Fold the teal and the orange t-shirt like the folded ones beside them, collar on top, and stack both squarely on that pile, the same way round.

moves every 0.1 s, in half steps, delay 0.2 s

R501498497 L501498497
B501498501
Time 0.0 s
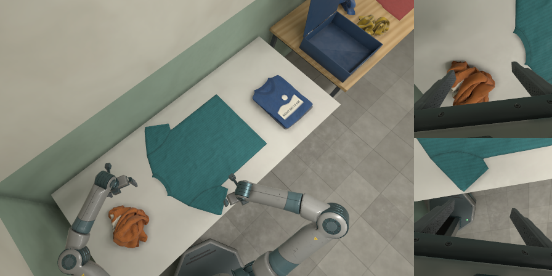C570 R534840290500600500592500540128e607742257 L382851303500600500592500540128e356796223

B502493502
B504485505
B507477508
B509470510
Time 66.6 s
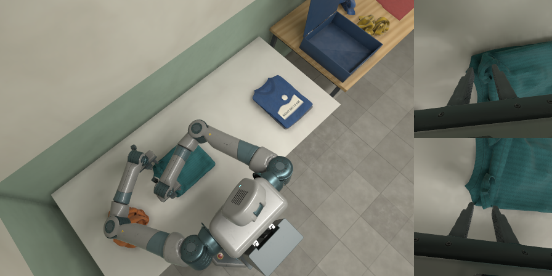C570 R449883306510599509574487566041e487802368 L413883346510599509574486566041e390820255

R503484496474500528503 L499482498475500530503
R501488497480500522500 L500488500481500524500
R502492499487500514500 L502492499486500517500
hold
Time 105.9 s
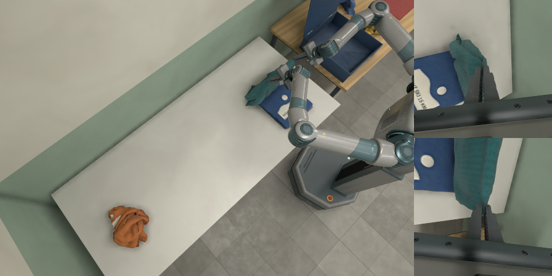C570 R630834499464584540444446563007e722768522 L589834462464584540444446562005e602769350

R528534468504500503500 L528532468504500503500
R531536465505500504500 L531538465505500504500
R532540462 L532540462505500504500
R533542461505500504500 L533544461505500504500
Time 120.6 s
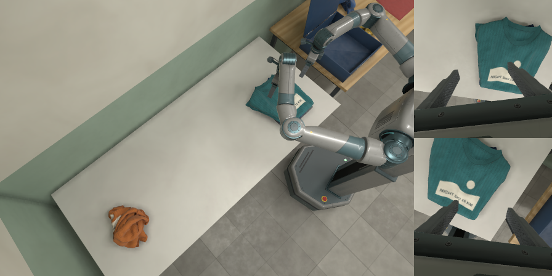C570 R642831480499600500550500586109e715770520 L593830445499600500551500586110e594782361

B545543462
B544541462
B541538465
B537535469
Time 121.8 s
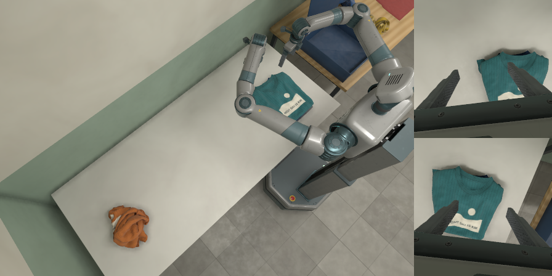C570 R617831496500600501568500573109e698770520 L560831474500600501569500573110e543781392

hold
hold
hold
hold
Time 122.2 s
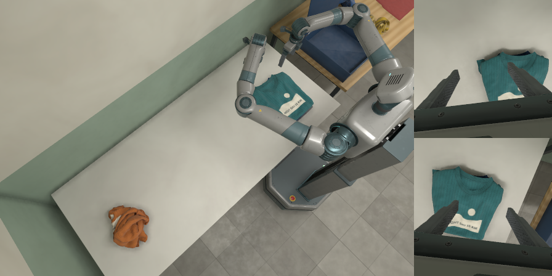C570 R616831497500600500568500573109e697770520 L560831474500600500569500573110e543782392

hold
hold
hold
R502500499500498500500 L503500496500498500500
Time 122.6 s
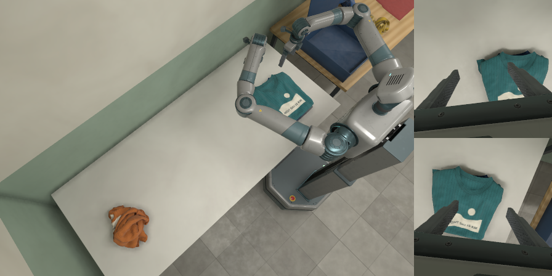C570 R616831497500600501568500573109e697770520 L560831474500600500569500573110e543781392

R504500498500496500497 L505500497500496500497e501490502
R504504500500492500500 L509504495500492500500
R505508502500486500496 L513506495500488500496
R509514504500482500500 L518514492500480500500
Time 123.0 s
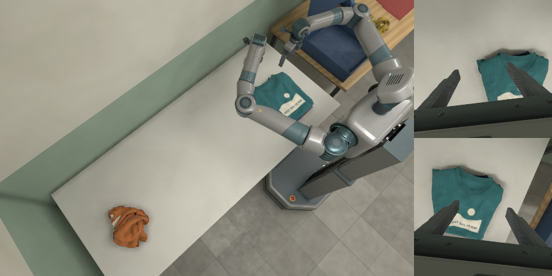C570 R616831497500600500567500574106e698770520 L560831474500600500568500574107e543781392

R510518506500476500495 L521520493500476500495
R511524508500470500500 L526524493500470500500
R512528509500464500493 L530528492500464500493
R513534511500460500500 L534532491500460500500
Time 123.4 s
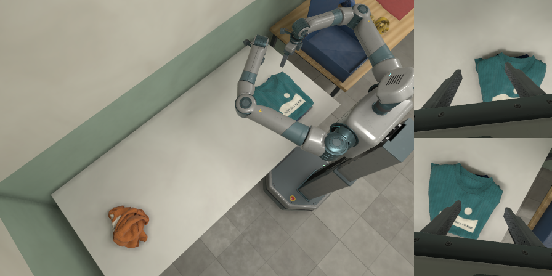C570 R617834498500600500559500581098e699771520 L563834473500600500559500580098e543782392

R515538510500456500494 L534538491500456500494
R515542510500454500500 L534542491500454500500
R515544510501452502493 L534544491502452499493
R514546508501452502500 L534546491502452499500
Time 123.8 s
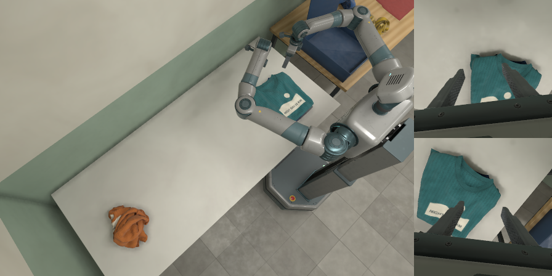C570 R619839500500600500542500591085e701775521 L567839473499600500543500590085e543786392

R514546508500452500494 L531548490500450500494
R512548509500452500500 L529550491499452498500e507530505
R511550508500452500494e507524501 L527550492499452498493e507534501
R511552508500452500500 L526552493500452500500e508534502
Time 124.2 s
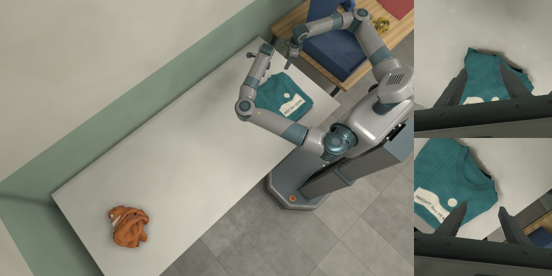C570 R621847502500600500513500599072e704779522 L573847471499600500513500599072e544791392

R511552508500452500493 L523552492500452500494
R510554506500452500500 L523554492500452500500
R509554504500452500494 L518554492502452499493
R507554505501452502500 L518556492502452499500
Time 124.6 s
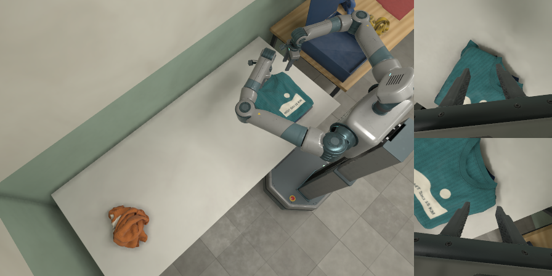C570 R623855503500600500489500599059e706783522 L577855471500600500489500599059e545797392

R506556503501452502493 L517556493500450500494
R506556503501452502500 L515556494500450500500
R506558503500452500500 L513558495500452500500
R506558503500460500500 L511558494500460500500
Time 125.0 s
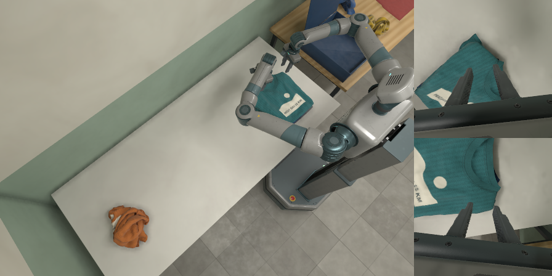C570 R624864504500600500462500593046e707788522 L579864470500600500462500593046e547804391

R505558502502468499500e495524496 L509560495500468500500
R504558500500478500500 L509558495500478500500
R504556500502484499497 L507556496500484500497
R502552499501488502497 L506552494502490499500e510526497
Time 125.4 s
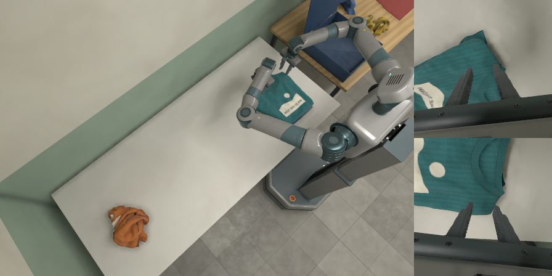C570 R625875505500600500440500580046e707793521 L581875469500600500440500580046e549811391

R504546498 L504546495502492499500
R502538499501494502500 L503538496501494502500
R502530499500494500500 L503530496500494500500
R501522497 L501520497
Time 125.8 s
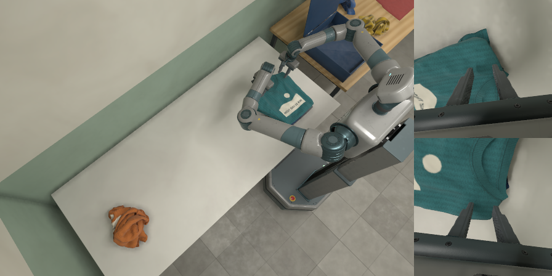C570 R625884506500600500435500576043e707797520 L582884469500600500435500576043e550815390

R499512498 L499512498
R501506497 L499506498
hold
hold
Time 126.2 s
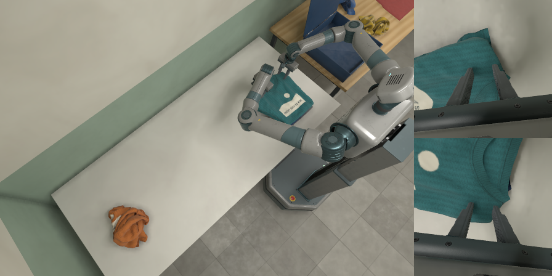C570 R625888506500600500433500574043e707799520 L582887469500600500433500575043e551818390

hold
hold
hold
R499496498
L500498496
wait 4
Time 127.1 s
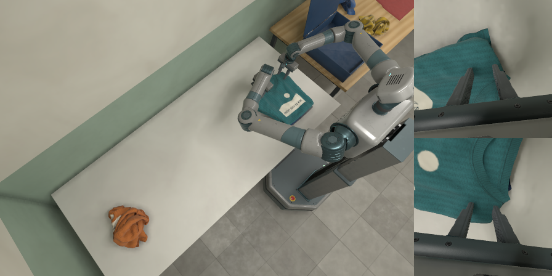C570 R625888506500600500433500574043e707799520 L582888469500600500433500575043e551818389

R501502497 L502502499
R501510497 L502512499
R501520497 L501520497
R501524497 L501524497
R501522497 L499522498
